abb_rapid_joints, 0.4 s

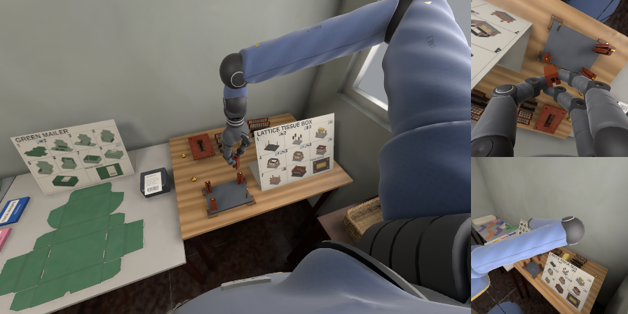R joints 109 42 -114 126 -73 4 64, 610 -199 1026, 1 0 -100, -31 95 0, 1, tips 0 -14 175, 15 22 178, -15 -3 174. Torso joints 775. Base. Head -19 48. Camera 131 -33 1589, 63 -22 -75, -33 -94 0
MoveAbsJ [108.8,42.5,-113.8,126.3,-73.4,4.0,63.6], vmax, fine, tool0;
g_MoveTo 1.4;
Set_thumb [0.0,-14.1,174.6];
Set_index [15.2,22.1,178.1];
Set_middle [-15.2,-2.5,174.2];
Set_torso [774.9];
Set_base [0.0,0.0,0.0];
Set_head [-19.3,47.9];

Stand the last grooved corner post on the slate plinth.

MoveAbsJ [110.8,46.1,-115.9,136.0,-72.4,2.7,99.9], vmax, fine, tool0;
g_MoveTo 0.0;
Set_thumb [0.0,9.7,161.6];
Set_index [15.2,-10.9,163.1];
Set_middle [-15.2,-6.5,173.2];
Set_torso [772.9];
